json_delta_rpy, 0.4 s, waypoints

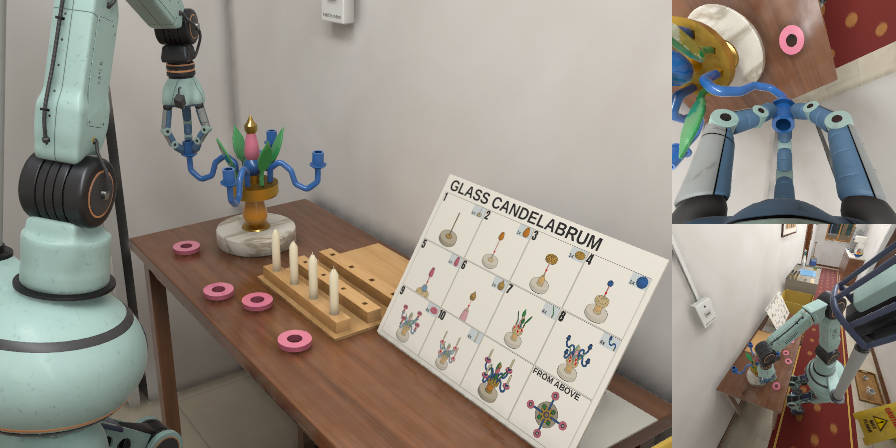R 328 202 217, 0 -2 -100, -38 93 -2, 18, tips 0 -18 145, 14 9 146, -14 9 146. Base. Camera -538 -1146 669, 65 66 -38, 71 -70 -1

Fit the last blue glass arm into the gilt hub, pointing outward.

{"arm": {"position": {"x": -0.6, "y": -0.8, "z": -5.3}, "rotation": {"roll": 0.7, "pitch": 0.0, "yaw": 0.0}, "grip": 0.02, "thumb": {"thumb_x": 0.0, "thumb_y": 18.1, "thumb_z": -9.6}, "index": {"index_x": -21.1, "index_y": -11.9, "index_z": -13.0}, "middle": {"middle_x": 21.8, "middle_y": -12.3, "middle_z": -13.4}}, "base": {"forward": -0.2, "left": -0.1, "turn_left": 0.0}}
